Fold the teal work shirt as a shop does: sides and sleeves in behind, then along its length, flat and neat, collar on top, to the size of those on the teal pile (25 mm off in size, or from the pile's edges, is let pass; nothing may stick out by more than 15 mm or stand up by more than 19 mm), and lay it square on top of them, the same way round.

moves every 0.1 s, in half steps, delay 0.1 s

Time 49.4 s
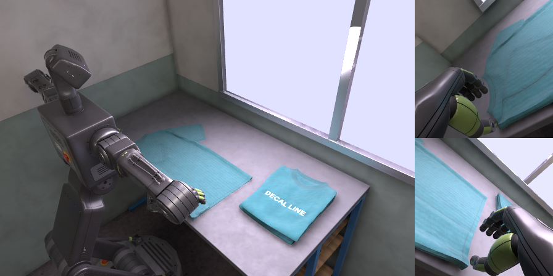C538 R469743459521596518570472565047t515516625i521578626m504578625r488578622l472580609e471654384 L363743573520596518430527435047t515484624i521422625m504422626r488422622l472420609e289652581

hold
hold
R507498507498500502500t500501500i500499500m500499500r500499500l501499500 L511500507498500500500r500501500
R514496515i500498500 L521500512498500502500
R522496522498500502500 L534498517496500502500
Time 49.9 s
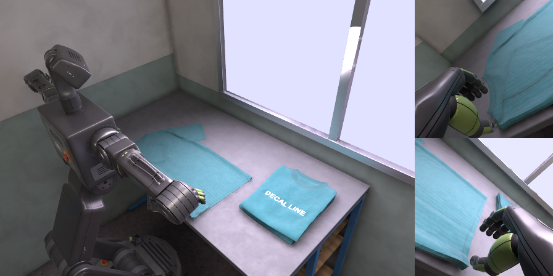C538 R469743459520596518571473565047t515516625i521578626m504578625r488578622l472580609e472654384 L364742574520596518430527434047t515484624i521422625m504422626r488422622l472420609e289652581

R529496527496500504500t500502500r500498500l500499500 L546494519496500502500t500499500
R536496535495500507500t500501500m500499500 L557492524496500504500
R540496540495500507500t500502500i500499500l500499500 L565492530495500507500m500501500l501501500
R542496542496500504500t500501500m500499500l500499500 L572494531494500505500i500501500
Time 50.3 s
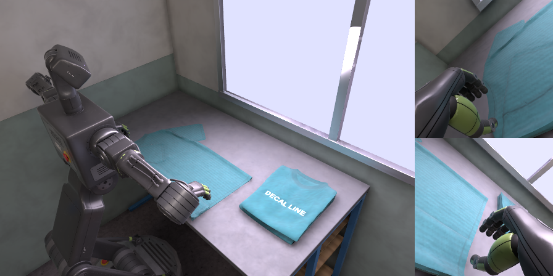C538 R475743465517597515571477566044t515518625i521576626m504577625r488576622l473579609e472655385 L373742578517597516429524434046t515484624i521422625m504422626r488422622l472420609e290658581

R540496542496500504500t500502500i500499500l500499500 L572496531494500505500e523560512
R540496542496500504500t500500499m500499500l500499500 L570496531496500504500e534556517
R542498540496500504500t500501500i500499500r500499500l500499500 L568496531496500504500e540556516
R540498540496500504500m500499500e512532519 L568496531496500504500
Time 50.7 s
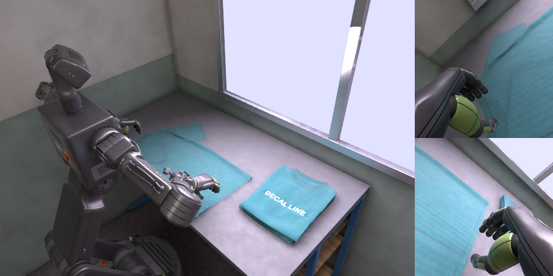C538 R484742474513598512572482567041t515519624i521575626m504576625r488576622l473578609e473661386 L388741585513598512428518433045t515484624i521423625m504423625r488422622l473421609e295671584

R540498540496500504500i500499500l500499500e517528524 L568496531496500502500
R540498538496500502500m500499500 L568498533496500502500
R538500536496500502500r500499500 L566500532
R538500536 L566498532498500502500
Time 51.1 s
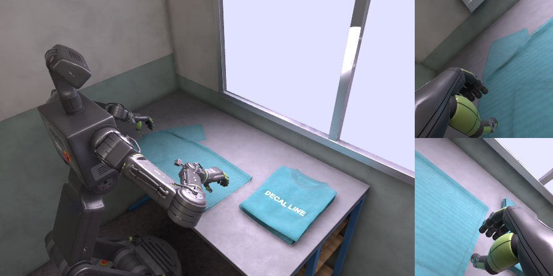C538 R492742482510599510573486567040t515520625i521574626m504575625r488575622l472577609e476668391 L401741591511599510427514433045t515484624i521423625m504423625r488422622l473421609e306682587

R538500538498500502500m500499500 L566500532498500502500
R536500539498500502500 L566502534498500502500
R536502537498500502500i500499500l500499500 L566502534
R536504537498500502500 L564502532498500500500
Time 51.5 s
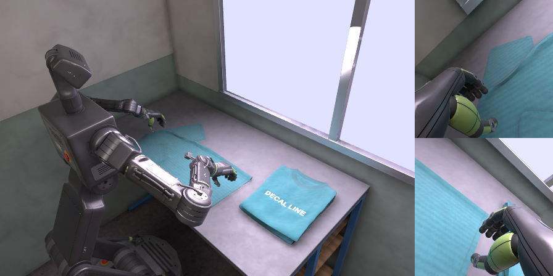C538 R502743492507599507573489568039t515520625i521574626m504573625r488574622l472577609e479675398 L418742600508599507427511432045t515484624i521423625m504423625r488422622l473421609e320690589

R538504536498500502500t500501500r500499500 L564504532498500502500
R538504534 L564506534498500502500e569508507
R536506535498500500500 L564506534
R534508535498502502500 L564506534500500500500
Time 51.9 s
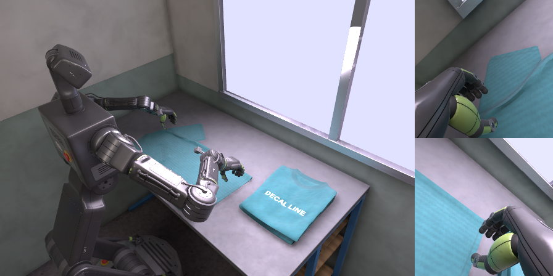C538 R510745500505600506573492568038t515520625i521573626m504573625r488574622l472576609e482680406 L433744607506600505427508432045t515484624i521423625m504423625r488422622l473421609e335693591

R534508535498502502500m500499500l500499500 L564508532498500500500
R536508535 L564510532
R536510535498500500500 L562510534500500500500
R534510535 L562510534
